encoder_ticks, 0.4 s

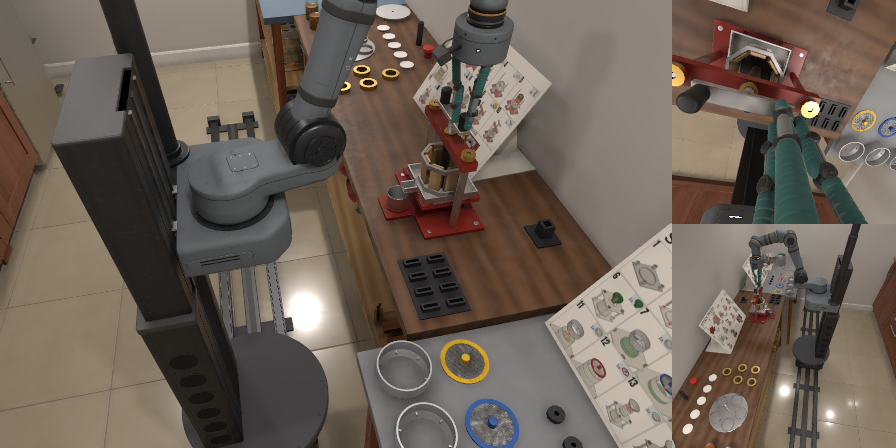R joints -9 -1 13 93 -25 87 -74, 545 83 1083, 1 0 -100, 86 -52 0, 21. Torso joints 761. Base. Camera 108 -682 1648, 15 68 -72, 98 -22 -1
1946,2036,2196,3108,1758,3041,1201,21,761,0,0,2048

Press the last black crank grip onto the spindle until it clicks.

1946,2035,2202,3098,1752,3054,1198,32,761,0,0,2048
